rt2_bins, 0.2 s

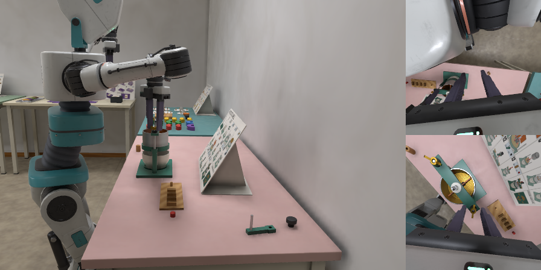R 329 -117 214, 0 0 -100, 41 -91 0, 44. L 207 160 387, 0 1 -100, 10 99 1, 46. Base. Camera -62 -1310 474, 45 87 -23, 89 -45 4

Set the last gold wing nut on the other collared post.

0 128 128 128 128 128 128 160 128 128 128 128 128 128 163 128 128 128
